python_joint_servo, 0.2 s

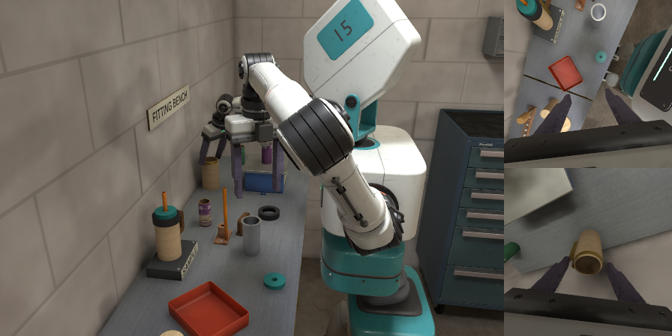R joints 103 62 -105 62 -94 72 -148, 592 -570 129, 31 -18 -93, 50 86 0, 85. L joints 155 37 -108 111 -35 95 8, 287 140 353, 0 0 -100, -87 -50 0, 78. Torso joints 354. Base. Camera 161 956 748, 15 -91 -39, -99 -16 -1
right.servo_j([1.801, 1.074, -1.837, 1.088, -1.633, 1.248, -2.584])
right.gripper.move(0.085)
left.servo_j([2.701, 0.646, -1.892, 1.944, -0.617, 1.659, 0.145])
left.gripper.move(0.078)
torso.move(0.354)
base.move(0.000, 0.000, 0.000)

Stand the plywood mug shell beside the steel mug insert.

right.gripper.move(0.045)
